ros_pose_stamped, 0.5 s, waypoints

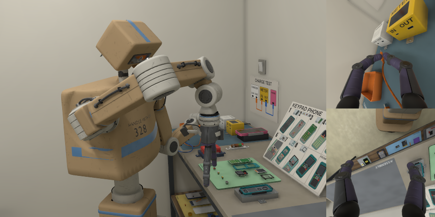R 368 -178 187, 0 0 -100, 0 100 0, 126, tips 0 -74 146, 0 74 147. L 221 807 87, 23 93 -28, 48 -36 -80, 0, tips 0 12 148, 0 -4 143. Base. Camera 525 -1085 581, -30 93 -21, 95 30 -5
right_pose: {position: {x: 0.3685, y: -0.1775, z: 0.1870}, orientation: {x: 0.000, y: -1.000, z: 0.000, w: 0.001}}
right_gripper: {position: 0.1261}
right_thumb: {thumb_x: 0.0000, thumb_y: -0.0744, thumb_z: 0.1461}
right_index: {index_x: 0.0000, index_y: 0.0737, index_z: 0.1467}
left_pose: {position: {x: 0.2211, y: 0.8068, z: 0.0869}, orientation: {x: -0.789, y: -0.137, z: -0.243, w: 0.548}}
left_gripper: {position: 0.0000}
left_thumb: {thumb_x: 0.0000, thumb_y: 0.0123, thumb_z: 0.1475}
left_index: {index_x: 0.0000, index_y: -0.0036, index_z: 0.1431}
base: {forward: 0.0000, left: 0.0000, turn_left: 0.000}

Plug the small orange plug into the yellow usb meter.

right_pose: {position: {x: 0.3687, y: -0.1776, z: 0.1869}, orientation: {x: 0.000, y: -1.000, z: 0.000, w: 0.001}}
right_index: {index_x: 0.0000, index_y: 0.0736, index_z: 0.1468}
left_pose: {position: {x: 0.2620, y: 0.8337, z: 0.0709}, orientation: {x: -0.779, y: 0.139, z: -0.193, w: 0.580}}
left_thumb: {thumb_x: 0.0000, thumb_y: -0.0218, thumb_z: 0.1265}
left_index: {index_x: 0.0000, index_y: 0.0334, index_z: 0.1131}
